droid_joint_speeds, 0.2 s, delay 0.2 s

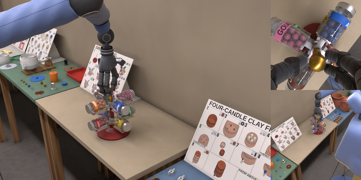R joints 118 42 -124 112 -69 13 -55, 718 -268 235, -1 -1 -100, -86 -52 1, 32, tips 0 -28 176, 15 26 178, -15 27 178. Torso joints 747. Base. Camera -6 -1582 899, 50 76 -41, 82 -57 -5

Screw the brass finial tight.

[0.07, -0.04, -0.11, 0.02, 0.09, 0.01, -1.81, 0.79, 0.000, 0.000, 0.000, 0.000, 0.000, 0.000, 0.000, 0.000, 0.000, 0.001, 0.000, 0.000, 0.00]
